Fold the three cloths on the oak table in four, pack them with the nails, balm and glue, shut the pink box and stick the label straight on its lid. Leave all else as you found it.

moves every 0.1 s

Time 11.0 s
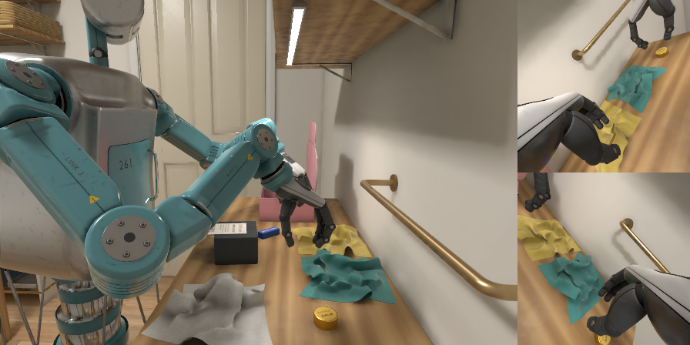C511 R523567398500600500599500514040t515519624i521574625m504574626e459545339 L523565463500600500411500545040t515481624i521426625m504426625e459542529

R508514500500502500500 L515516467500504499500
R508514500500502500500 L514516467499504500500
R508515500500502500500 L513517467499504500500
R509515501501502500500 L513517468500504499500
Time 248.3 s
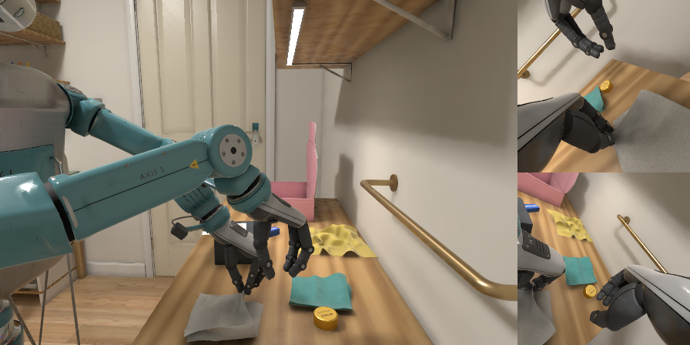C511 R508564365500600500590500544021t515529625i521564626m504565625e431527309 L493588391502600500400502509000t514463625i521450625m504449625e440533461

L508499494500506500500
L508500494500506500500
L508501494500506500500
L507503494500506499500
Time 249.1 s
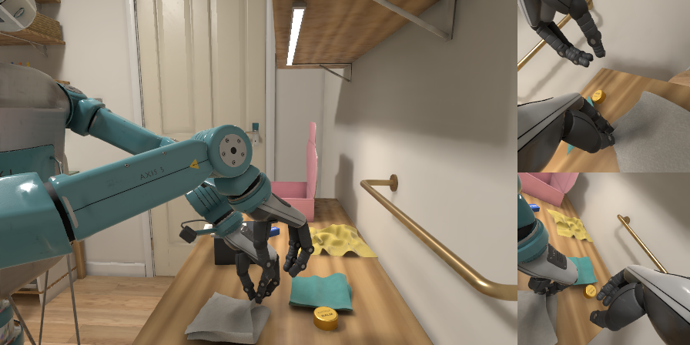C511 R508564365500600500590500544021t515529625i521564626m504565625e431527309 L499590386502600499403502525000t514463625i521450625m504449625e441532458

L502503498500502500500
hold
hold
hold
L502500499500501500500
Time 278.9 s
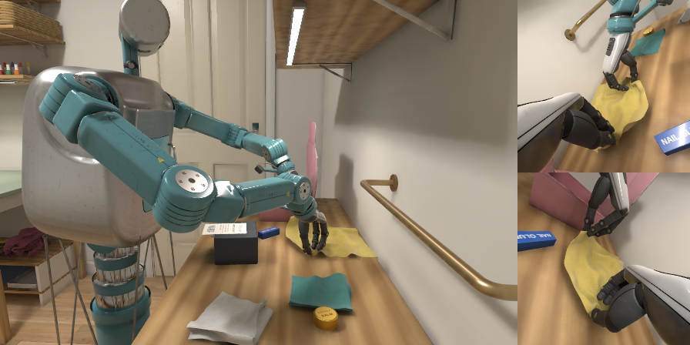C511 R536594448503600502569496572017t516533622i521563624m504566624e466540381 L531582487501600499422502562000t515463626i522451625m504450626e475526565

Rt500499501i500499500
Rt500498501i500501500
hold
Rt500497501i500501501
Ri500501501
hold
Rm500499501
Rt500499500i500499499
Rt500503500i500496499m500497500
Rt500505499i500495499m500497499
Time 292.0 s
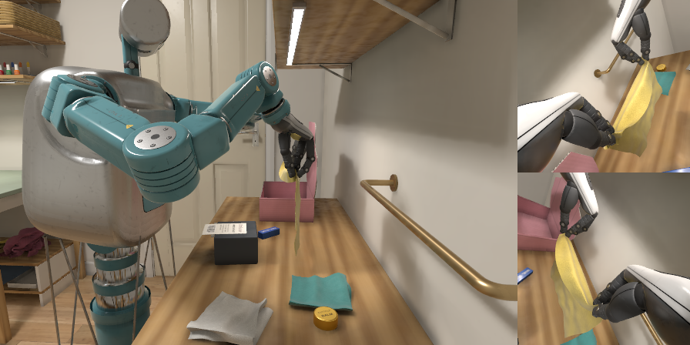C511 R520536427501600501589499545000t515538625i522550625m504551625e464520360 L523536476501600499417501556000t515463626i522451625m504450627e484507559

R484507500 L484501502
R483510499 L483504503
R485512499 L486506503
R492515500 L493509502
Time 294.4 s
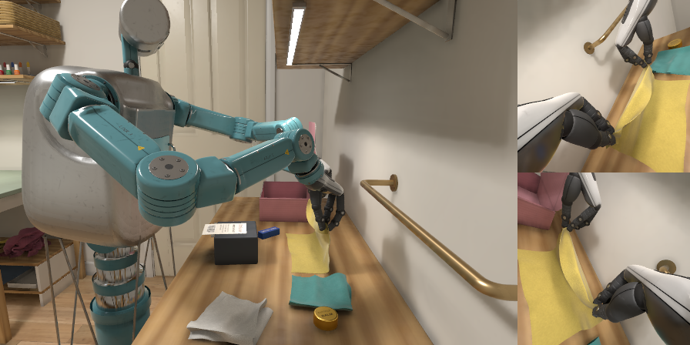C511 R539568426501600501589499545000t515538625i522550626m504551625e464532368 L543564475501600499417501556000t515463626i522451625m504450627e484519551

R514514499 L514514499
R513513498 L513513500
R512511498 L512511500
R509508499 L509508500e503499494
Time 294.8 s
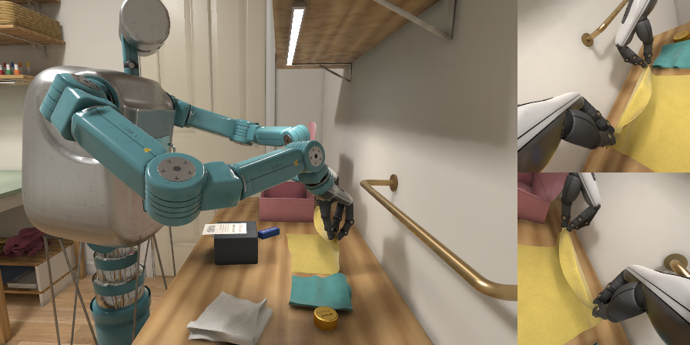C511 R546574425501600501590499545000t515538625i522550626m504551625e466533371 L549570475500600499417501556000t515463626i522451625m504450627e484521547

R506506499 L507506500501500499500
R504503500
hold
hold
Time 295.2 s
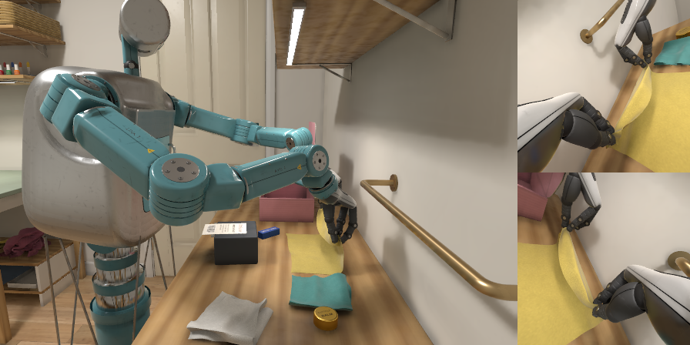C511 R547576426501600501590499545000t515538625i522550626m504551625e466533372 L550572475501600499417501556000t515463626i522451625m504450627e485521546

hold
R500500499
L500501501
R498501499499500502500 L498502501501500502500
R497502500498500504500 L496503500503500504500
R496504501497500506500 L495505500504500506500
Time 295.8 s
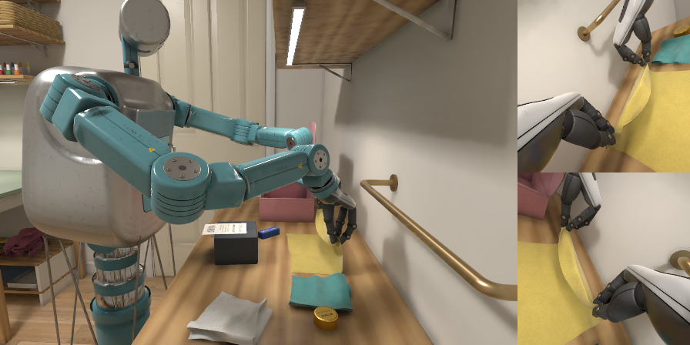C511 R546576425498600499590503544000t515538625i522550626m504551625e467533373 L549573475497600502417497556000t515463626i522451625m504450627e485521546

R495506500496500507500 L493507500505500508500
R494506501496500508500 L492508500506500509500
R494505501496500508500 L492507500507500509500
R494506501496500509500 L492508500507500509500
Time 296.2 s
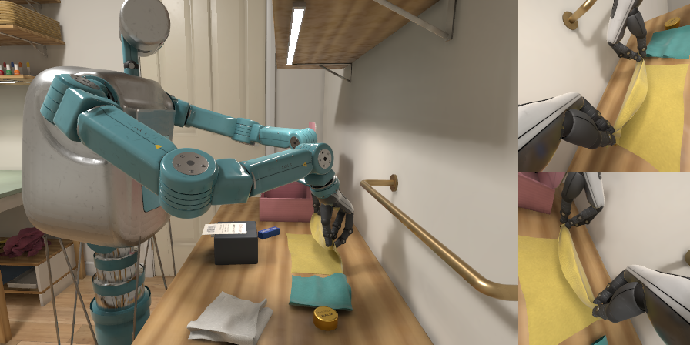C511 R543579426486599493589515544000t515538625i522550626m504551625e470532376 L545576475485598510418482555000t515463626i522451625m504449627e487520541

R494506501495500509500 L492508500506500509500
R494506500495500509500 L492509500505500508500
R494506501495500509500 L492508500505500508500
R494507501495500510500 L492509500506500508500i498507497
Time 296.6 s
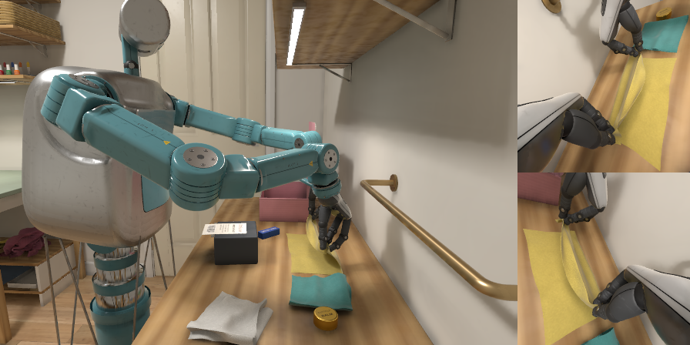C511 R541581426475596487586528542000t515538625i522550626m504551625e473530381 L542579475474595517421469553000t515462626i522451625m504451626e488520535

R495507501495500510500 L492508500506500507500
R494507501495500509500 L492509500505500507500
R494507501496500508500 L491509501504500507500
R494507500497500506500 L490510501503500505500
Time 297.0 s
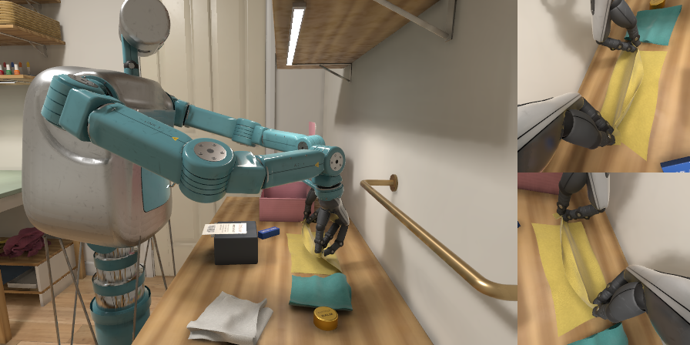C511 R537584426461590481581543540000t515538625i522550626m504551625e475528388 L537583476463590524425456550000t514462626i521451625m504451626e488520529

R493508500 L490510501502500503500
R493507500499499502500 L490509501502500502500
R494506500 L491508501
R496505500499500501500 L494506501
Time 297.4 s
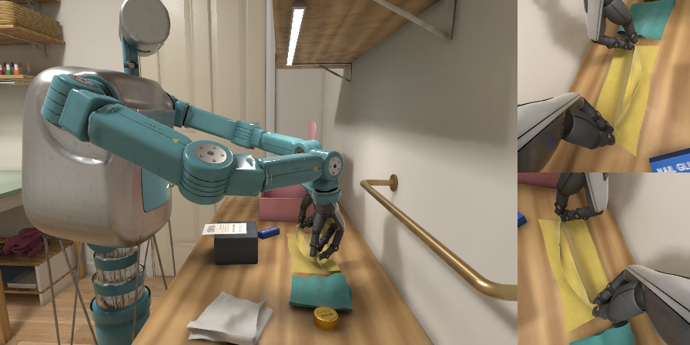C511 R535587426459589479579546540000t515538625i522550626m504551625e475529388 L533587476461588526426453549000t514462626i521451625m504451626e488522530

R497504499 L496504500
hold
L500501501
hold
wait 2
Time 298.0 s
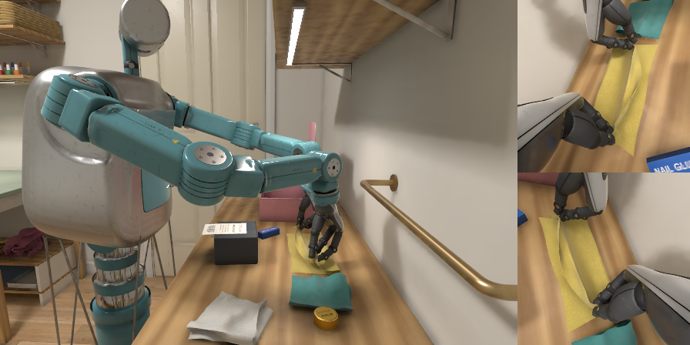C511 R534588426458588479579547539000t515538625i522550626m504551625e475530388 L533587476461588526426453549000t514462626i521451625m504451626e487523530

R500502499 L500502501
R501503499501500499500 L500504501500500499500
R501505499502500497500 L500506501499500497500
R501506499502500495500 L500507501497500496500
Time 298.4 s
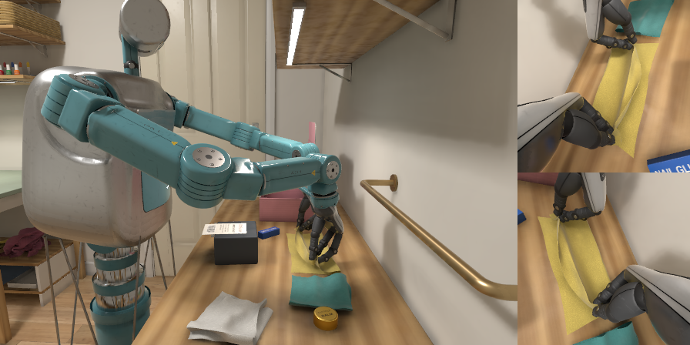C511 R534589426460590481580544540000t515538625i522550626m504551625e474531387 L533589476463590525425456549000t514462626i521451625m504451626e487524531

R500507499503500494500 L499507501496500495500
R499506499503500493500e492505485 L499505501496500493500
R499504499504500492500 L499504502495500493500
R499503499504500492500 L498504502495500493500e496502518
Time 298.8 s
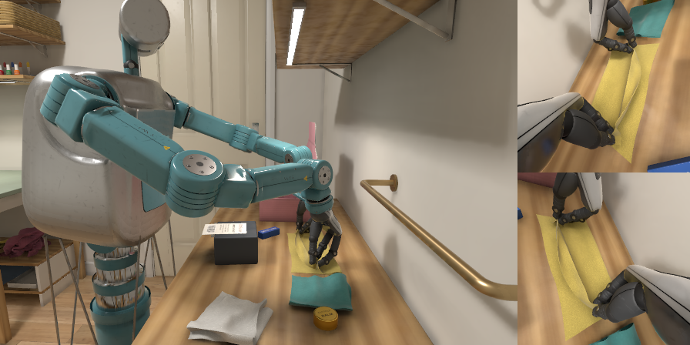C511 R535591426469594484584535542000t515538625i522550626m504551625e471533382 L533591476470593520422464552000t514462626i521451625m504451626e485526537

R498503499504500493500 L498503502495500493500
R498502499503500494500 L498502501496500494500
R499501499502500495500 L499501501497500496500
R499500500502500497500 L499500500498500497500
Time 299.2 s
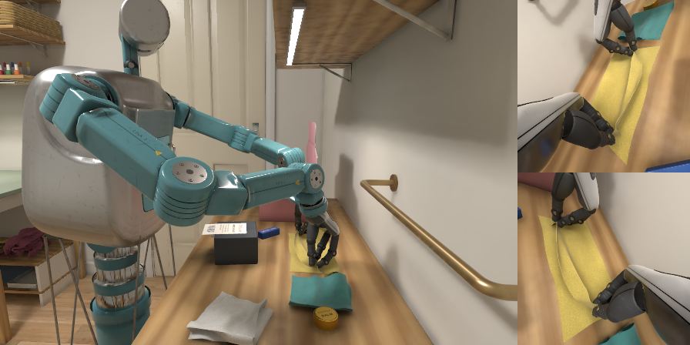C511 R534592426477597488587526543000t515538625i522550626m504551625e468535377 L532592476478596515420474553000t514462626i521451625m504451626e484527542

hold
hold
R500501500500500499500
hold
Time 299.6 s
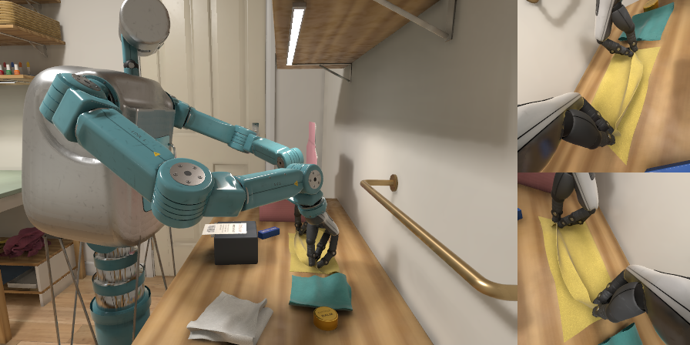C511 R534592426478597489587524543000t515538625i522550626m504551625e467536376 L532592476480597514419475554000t514462626i521451625m504451626e484527543

hold
hold
R499500499t501512496i499495498m501499499 L499500501t502487496i500505498m500502498
R498500498t501501498i499505500m500507500 L498500502t501498498i501492502m500492500
R497500498t500489499i499516500m500515500 L497500503t501510499i500483501m500483500
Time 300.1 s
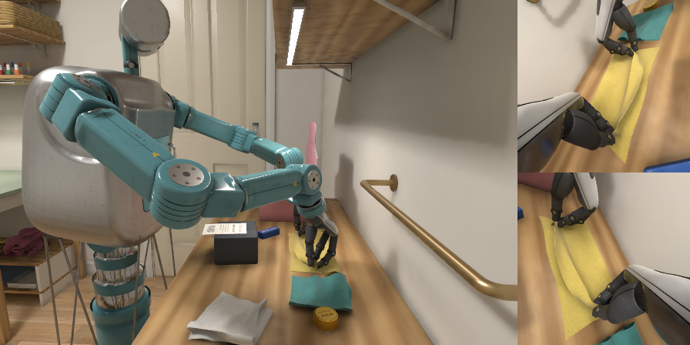C511 R534592426479597489587524543000t515537625i521550625m504553625e466536376 L532592476480597514419475554000t514463626i521450625m504450625e483527544

R498499498t500486499m500517500 Lt501514499i499484500m500480501
R498499499t500487500i500515499 L497499501t500514499i499486498m500486499
R497499499i500510499 L497499501i500490499m500493499
R497499499 L497499502t500503500i500495500m500498500
